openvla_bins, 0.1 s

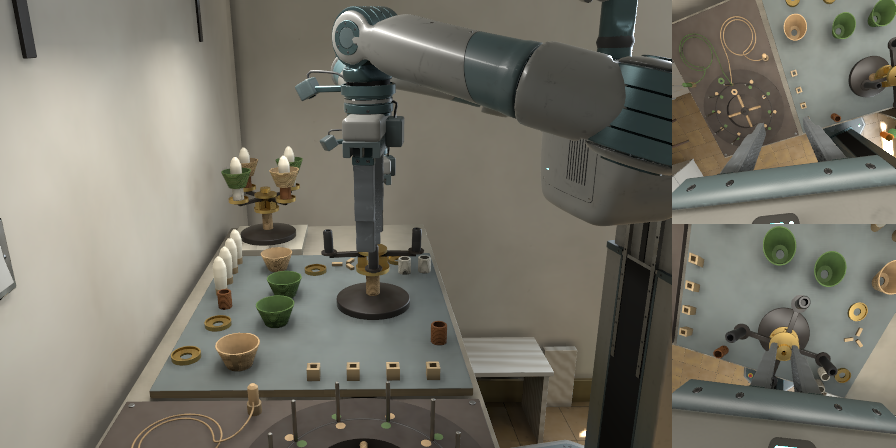R 72 23 1183, 3 95 31, -17 -30 94, 25. L 47 12 818, 3 95 32, 20 -32 93, 70. Base. Camera 564, -3 -95 -31

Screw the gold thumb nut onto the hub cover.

128 130 129 128 128 128 0 128 128 128 128 128 128 140 128 128 128
